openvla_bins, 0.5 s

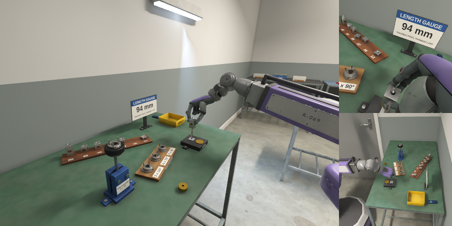R 109 34 762, -26 96 -3, -81 -20 54, 19, tips 16 31 121, 23 65 123, 7 65 122, -8 29 64, -17 31 57. Base. Camera 400, 1 -94 -33

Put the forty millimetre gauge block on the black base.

127 168 142 128 128 128 12 128 128 128 128 128 128 128 128 128 128 128 128 128 128 128 128 128 128
